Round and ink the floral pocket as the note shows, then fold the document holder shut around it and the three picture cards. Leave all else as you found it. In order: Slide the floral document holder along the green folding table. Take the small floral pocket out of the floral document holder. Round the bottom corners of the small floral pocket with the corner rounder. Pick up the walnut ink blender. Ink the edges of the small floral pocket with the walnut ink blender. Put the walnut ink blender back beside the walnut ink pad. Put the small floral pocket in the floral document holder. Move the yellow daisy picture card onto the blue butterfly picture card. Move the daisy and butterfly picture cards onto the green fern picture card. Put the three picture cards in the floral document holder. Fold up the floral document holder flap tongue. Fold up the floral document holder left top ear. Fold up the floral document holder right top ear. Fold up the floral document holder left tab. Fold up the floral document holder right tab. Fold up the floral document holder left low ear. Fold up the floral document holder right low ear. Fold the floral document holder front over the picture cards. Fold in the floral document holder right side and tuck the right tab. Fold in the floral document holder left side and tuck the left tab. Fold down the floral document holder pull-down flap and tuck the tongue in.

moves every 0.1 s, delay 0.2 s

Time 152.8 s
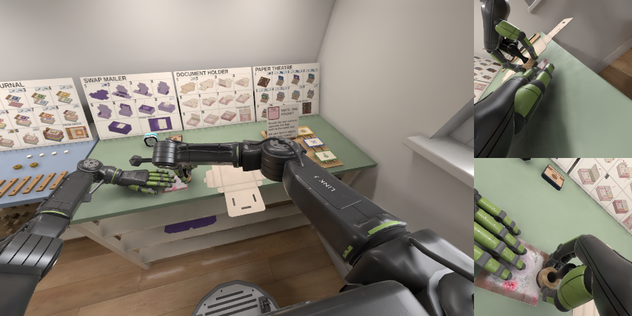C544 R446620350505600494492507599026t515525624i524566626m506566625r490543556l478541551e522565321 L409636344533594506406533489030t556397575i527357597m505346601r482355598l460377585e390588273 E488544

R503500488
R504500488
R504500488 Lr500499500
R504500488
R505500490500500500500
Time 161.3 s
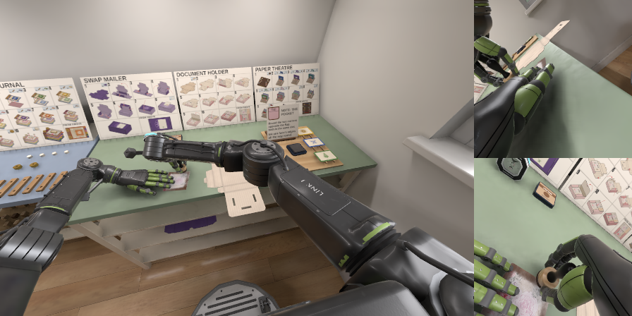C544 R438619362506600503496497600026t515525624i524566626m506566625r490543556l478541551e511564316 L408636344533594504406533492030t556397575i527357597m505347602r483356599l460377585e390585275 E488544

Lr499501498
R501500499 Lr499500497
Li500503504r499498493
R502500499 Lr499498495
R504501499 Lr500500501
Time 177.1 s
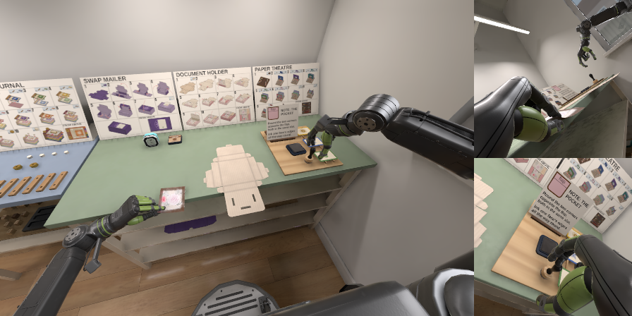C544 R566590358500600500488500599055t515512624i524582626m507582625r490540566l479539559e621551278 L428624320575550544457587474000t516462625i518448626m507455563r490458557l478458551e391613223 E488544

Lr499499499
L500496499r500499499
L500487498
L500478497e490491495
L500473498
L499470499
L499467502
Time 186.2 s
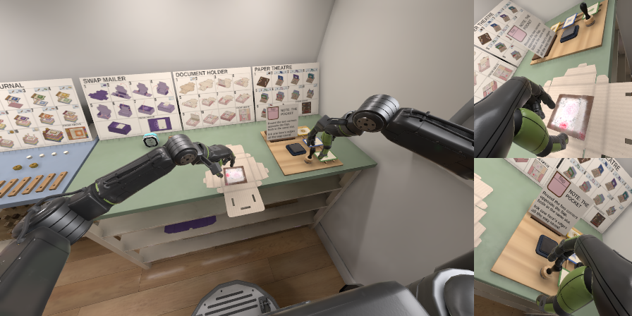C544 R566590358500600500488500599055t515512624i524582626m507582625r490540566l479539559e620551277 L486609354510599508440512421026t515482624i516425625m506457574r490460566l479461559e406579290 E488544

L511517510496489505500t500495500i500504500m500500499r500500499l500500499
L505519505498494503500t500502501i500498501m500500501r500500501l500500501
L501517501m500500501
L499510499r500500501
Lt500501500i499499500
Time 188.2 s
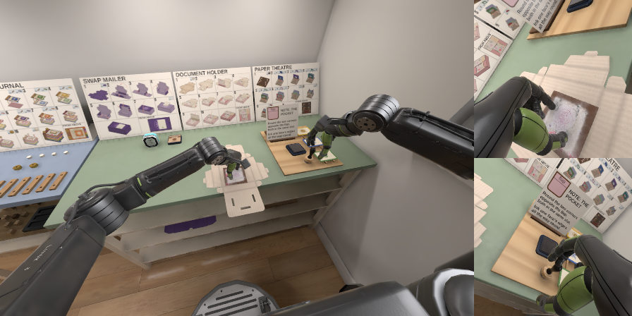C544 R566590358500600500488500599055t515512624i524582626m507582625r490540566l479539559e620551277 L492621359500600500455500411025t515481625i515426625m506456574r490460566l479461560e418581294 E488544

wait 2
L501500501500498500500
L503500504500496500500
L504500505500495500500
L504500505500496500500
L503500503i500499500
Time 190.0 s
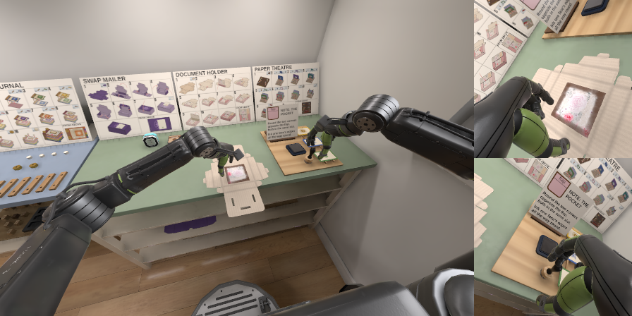C544 R566590358500600500488500599055t515512624i524582626m507582625r490540566l479539559e621551277 L481606353500600500461501408040t515491624i515415625m506456574r490460566l479461560e408576292 E488544

L481481486
hold
hold
hold
L499499499
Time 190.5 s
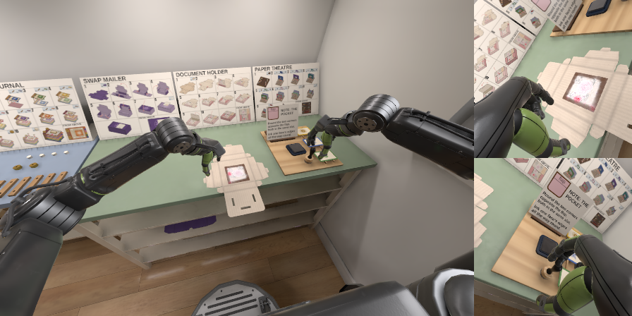C544 R566590358500600500488500599055t515512624i524582626m507582625r490540566l479539559e621551277 L474598348500600500461500408040t515491624i515415625m506456574r490460566l479461560e400572289 E488544

hold
L498498499
L498499499
L498499499
hold
hold
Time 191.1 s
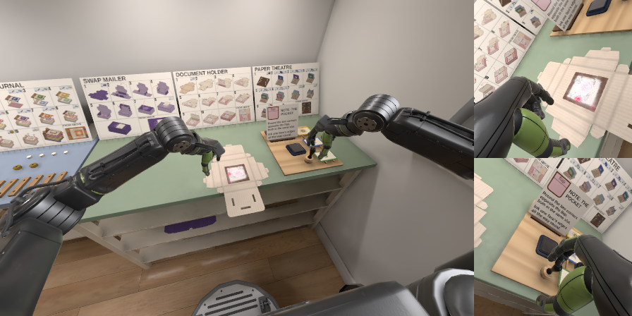C544 R566590358500600500488500599055t515512624i524582626m507582625r490540566l479539559e621551277 L473598348500600500461500408040t515491624i515415625m506456574r490460566l479461560e400572289 E488544

hold
B505493500
B514481501
B523468501
B529460501
B531456501
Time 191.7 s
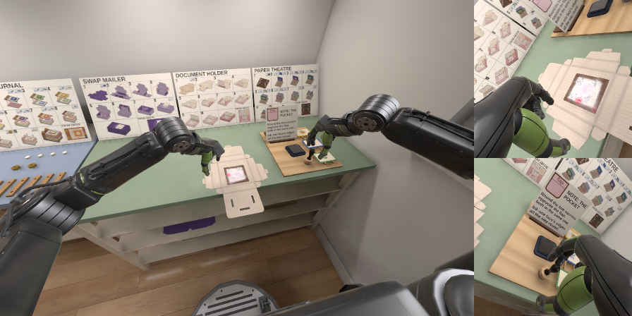C543 R566589359501600501488499599055t515512624i524582626m507582625r490540566l479539559e624551281 L474598349501600500461501408040t515491624i515415625m506456574r490460566l479461560e403572293 E488544

B530457502
B525465502
B517476501
B508489500
hold
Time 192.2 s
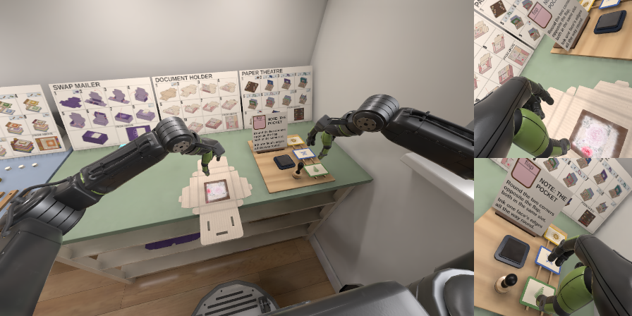C544 R565591357500600500488500599055t515512624i524582626m507582625r490540566l479539559e620551277 L472598347500600499461499408040t515491624i515415625m506456574r490460566l479461560e398572288 E488544

hold
hold
hold
hold
hold
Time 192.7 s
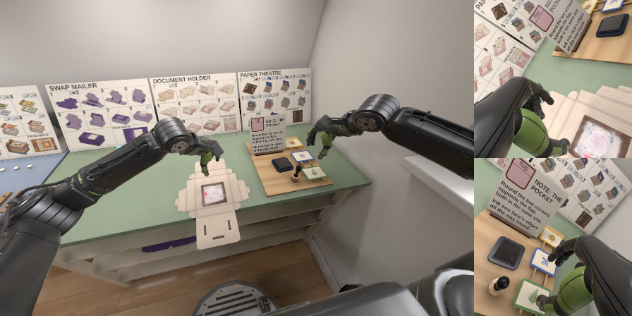C544 R566590358500600500488500599055t515512624i524582626m507582625r490540566l479539559e621551278 L473598348500600500461500408040t515491624i515415625m506456574r490460566l479461560e400572289 E488544

hold
hold
hold
hold
Rt500498500i499503500m499496499
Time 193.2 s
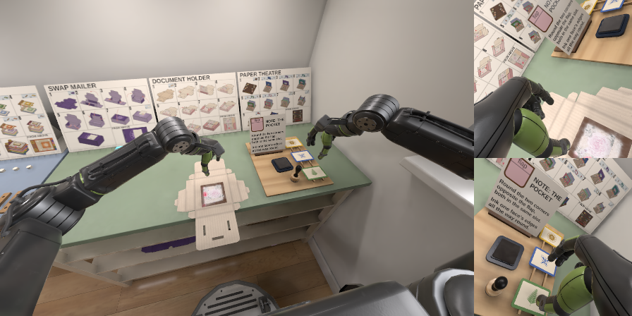C544 R566590358500600500488500599055t515512624i524582626m507582625r490540566l479539559e621551277 L473598348500600500461500408040t515491624i515415625m506456574r490460566l479461560e400572289 E488544

Rt500491501i497511501m498480490
Rt500483500i494518500m499466472
Rt500480499i494519498m500468457
Rt500485498i494512497m502482465
hold
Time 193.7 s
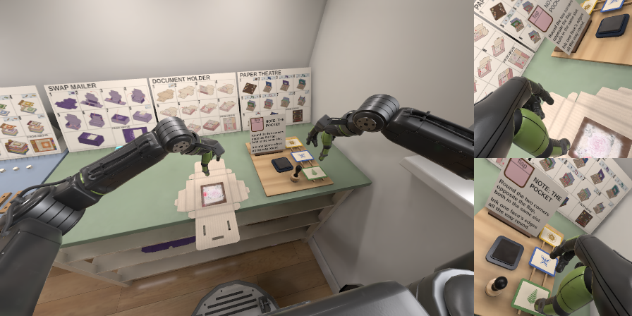C544 R566590358500600500488500599061t515499625i520598626m504554605r490540566l479539559e620551277 L473598348500600500461500408040t515491624i515415625m506456574r490460566l479461560e400572289 E488544

Rm500498493
Rm500500495
R500500501t500504501i500496501
R507508514t500509502i500489502m500501498
R514518531500499500500t500508501i500492501
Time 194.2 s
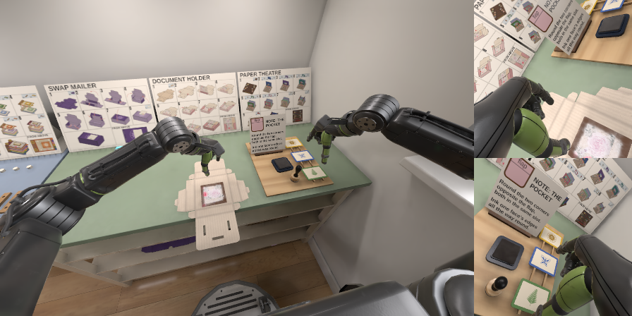C544 R566590358500600500488500599071t515488623i515605624m506543575r490540566l479539559e620551277 L473598348500600500461500408040t515491624i515415625m506456574r490460566l479461560e400572289 E488544

R515519542500498500500t500506500i500494500
R512513546500497500500t500504500
R510508547501496500500t500504501i500494501
R508504547501496500500t500501500i500500501
R507503547501496500500i500501500
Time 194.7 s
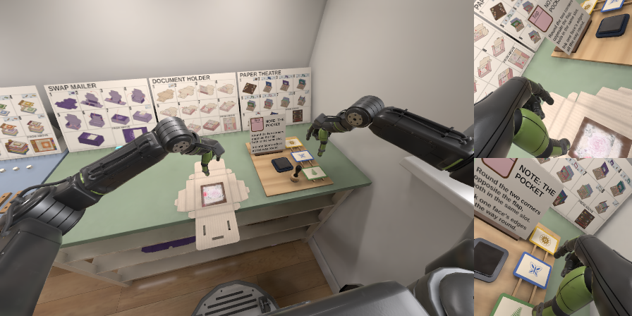C544 R572598377500600499484501599055t515498624i515594625m506543574r490540566l479539559e614554289 L473598348500600500461500408040t515491624i515415625m506456574r490460566l479461560e399572289 E488544

R507503545501497500500
R504501529501498499500
R501499510
R500497500
hold
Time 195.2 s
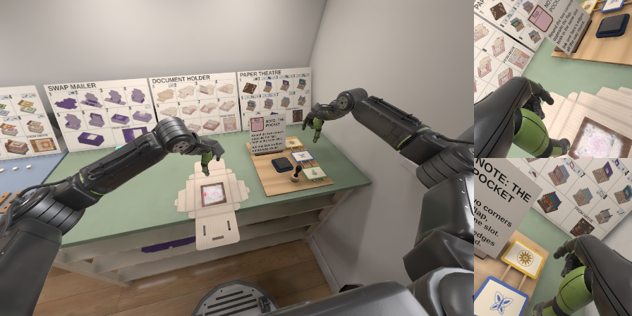C544 R576601397500600499479501598055t515499624i515594625m506543574r490540566l479539559e604556301 L473598347500600500461500408040t515491624i515415625m506456574r490460566l479461560e400572288 E488544

R498499499501500500500t500501500i500499500
R491508504t500506501i500495501m500500499r500500499e494500507
R482518509t500501500i500499500m501500500r500500501
R477523512m500500501
R477525511m500500501r500500501
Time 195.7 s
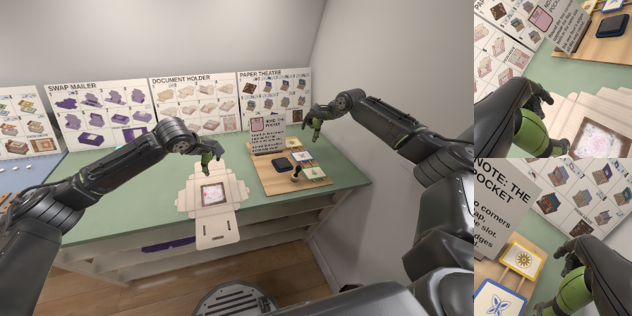C544 R574603399500600500479500598051t515502625i515592626m506543574r490540565l479539559e601557304 L473598348500600500461500408040t515491624i515415625m506456574r490460566l479461560e399572289 E488544

R482524509501500500500
R487522506
R493520502
R497517500
R499510499
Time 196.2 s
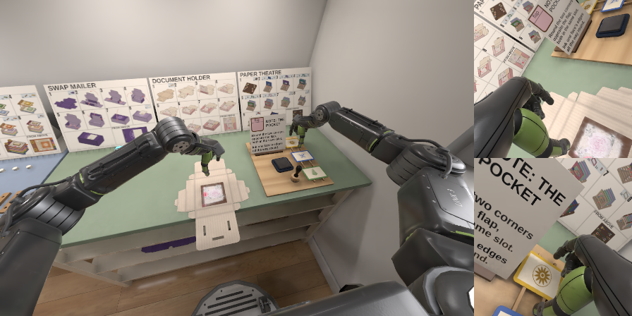C544 R565616404500600500479500598053t515500624i515593625m506543575r490540566l479539559e595562309 L473598347500600500461500408040t515491624i515415625m506456574r490460566l479461560e400572288 E488544

hold
hold
R500497499t500503500i500498500m500500499
R500495499t500507501i500493501m500500498r500500498l500500499
Rt500512501i500489501m500500497r500500497l501500497
Rt500512500i500489500m500500497r500500497
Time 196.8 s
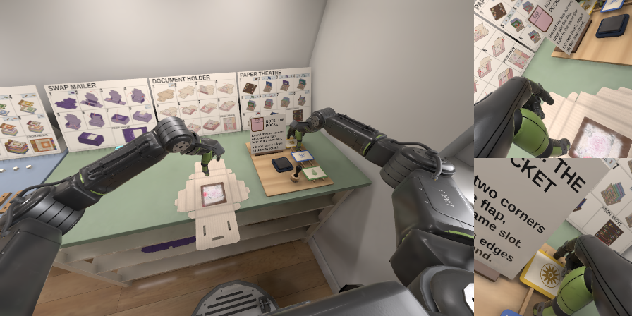C544 R564620405500600500479500598051t515501624i515592625m506543574r490540566l479539559e594564309 L473598348500600500461500408040t515491624i515415625m506456574r490460566l479461560e400572289 E488544

Rt500501499i500500499m500500502r500500501l500500501
Rt500497499i500503499m500500502
Rt500502500i500498500m500500501r500501500l500500501
Rt500512500i501488500m500500497r500500497l501500497
Ri501487500r500500497l501501497
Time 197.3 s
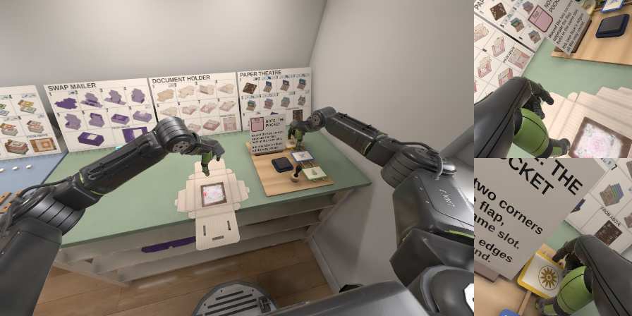C544 R564619405500600501479499598043t515507624i515587625m506543574r490540565l478539559e594563309 L473598347500600500461500408040t515491624i515415625m506456574r490460566l479461560e400572289 E488544

Rt501512499m500500497r500500497
Ri501489499m500500497r500500497l500500498
Rm500500497l500500498
Rt500511499m500500497r500500497l500500498
Rm500500497r500501497l500501498
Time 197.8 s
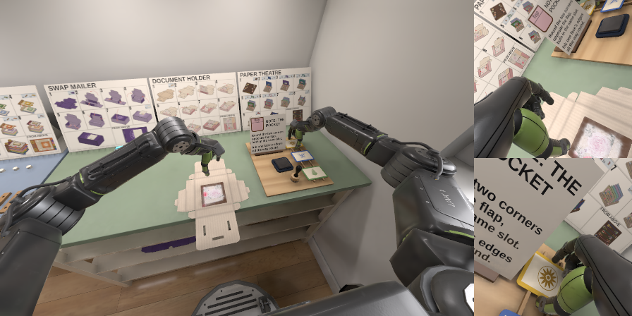C544 R564619405500600501479499598038t515510624i515584626m506544569r490540561l479540555e594563309 L473598348500600500461500408040t515491624i515415625m506456574r490460566l479461560e400572289 E488544

R499498498
R499490497m500500497l500501498
R500483494t501507500i500493500r500501499
R503485484t500504500i500497500m500501499r499502499
R506491473t499493501i499507501m500500510r500499508l501498507
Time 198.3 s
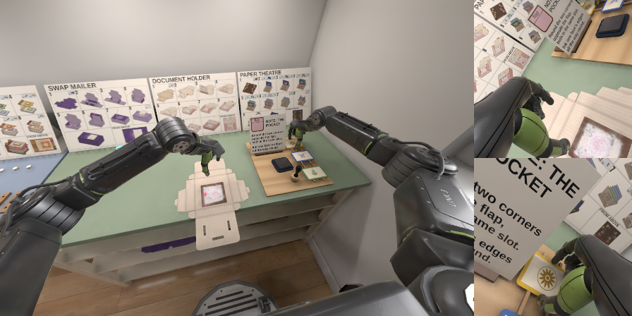C544 R565617404500600501479499598026t515518624i516575625m506544565r490541557l478541552e596562308 L473598348500600500461500408040t515491624i515415625m506456574r490460566l479461560e400572289 E488544

R508495467t499493500i499507500e526493477
R505497478m500499507l500499506
R501498492m500500502l500500502
R498500499r500500501l500500501
hold
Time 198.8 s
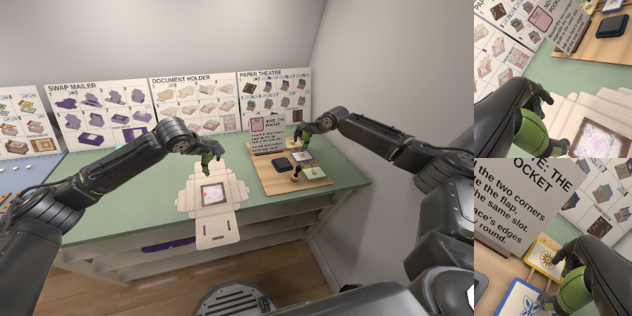C544 R567614393500600501479499598035t515512624i515582625m506543574r490540565l479539559e605560300 L473598348500600500461500408040t515491624i515415625m506456574r490460566l479461560e399572289 E488544

hold
hold
R497498505t500492500i500508500
R495499512t500488500i500512500
R494499515
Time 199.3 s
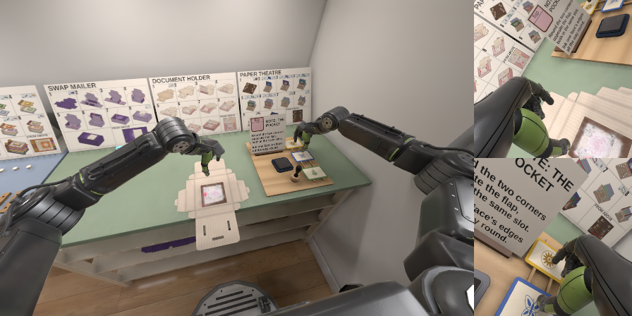C544 R567614393500600501479499598036t515512624i515582625m506543574r490540566l479539559e604560301 L473598348500600500461500408040t515491624i515415625m506456574r490460566l479461560e399572289 E488544

R495499515
R494498515
R494498513
R496498508
hold
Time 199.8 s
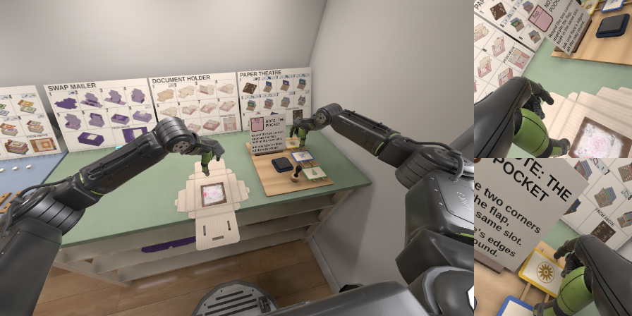C544 R564614402500600500478500598054t515500624i515594625m506543574r490540566l479539559e597561307 L473598348500600500461500408040t515491624i515415625m506456574r490460566l479461560e400572289 E488544

R500502499
R500507498
R500510499
R499510499
R499509499
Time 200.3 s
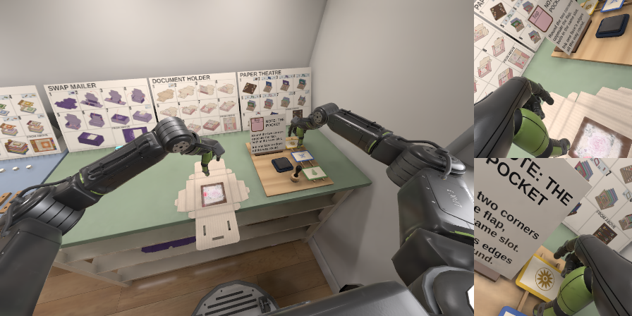C544 R564617403500600501479499598054t515500624i515594625m506543574r490540566l479539559e596562308 L473598347500600500461500408040t515491624i515415625m506456574r490460566l479461560e400572289 E488544

R499508499
R500505499
L499499499
hold
hold
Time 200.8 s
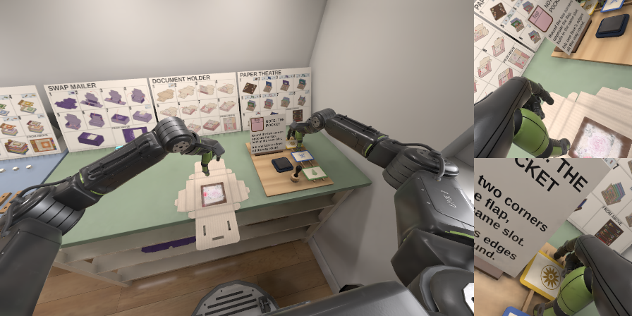C544 R564620404500600501479499598054t515499624i515594625m506543574r490540566l479539559e595564308 L473598348500600500461500408040t515491624i515415625m506456574r490460566l479461560e400572289 E488544

R499501498t500501501
hold
Rt500503500i500499500
R500499498t501507501i501494501m500500499r500500499
R500498498t501510500i501491501m500500497r500500497l500500498
R499497499500500500500t501513501i501489501l501500497
R499498499t500512500i500491500m500500497r500500497
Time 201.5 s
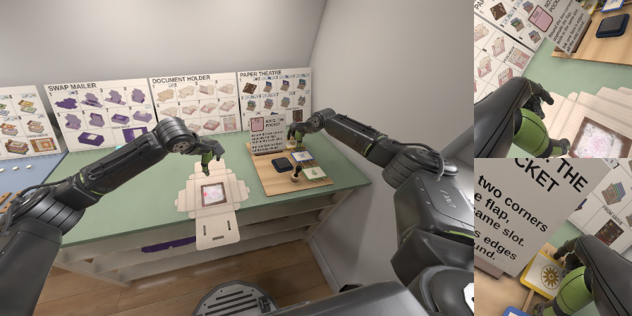C544 R564620403500600500479500598050t515502625i515591626m506543573r490540565l479539559e595564308 L473598348500600500461500408040t515491624i515415625m506456574r490460566l479461560e400572289 E488544

Rt500510499i500491499m500500497r500500497l501501497
Ri500491499m500500497
Rt501510499i501490499m500500497r500500497l500500498
Rt501512499i501489499m500500497r500500497l500500498
R499497499t500508500i500493500m500500497l500500498
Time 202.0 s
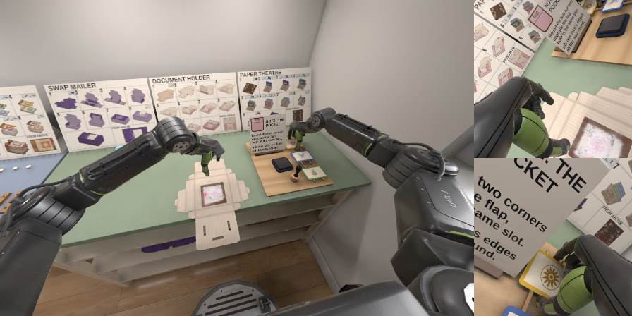C544 R564620403500600500479500598035t515512624i515581625m506543568r491540561l479540555e595564308 L473598348500600500461500408040t515491624i515415625m506456574r490460566l479461560e400572289 E488544

R499493499t500506500i500497500m500501498r499501499l500501499
R499489499t500505500i500499500r499502500
R499487498t500504500i500499500m500500502r499502501l500501501
R499487498t501503500m500500503r500501502l500500502
R500491499i500498500m500500504r500500503l500499503
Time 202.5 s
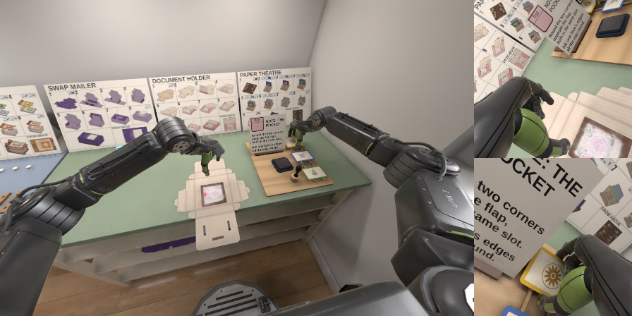C544 R564618403500600500479500598035t515512625i515581625m506544565r490541558l479540553e596562308 L473598348500600500461500408040t515491624i515415625m506456574r490460566l479461560e400572288 E488544

Rt500502500i500499500m500500503r500499503
Rm500500503r500499503l501499502
Rl501500502
R500498497t500502499m500500502r500500502
R502498488i500499500m500500502l500500501
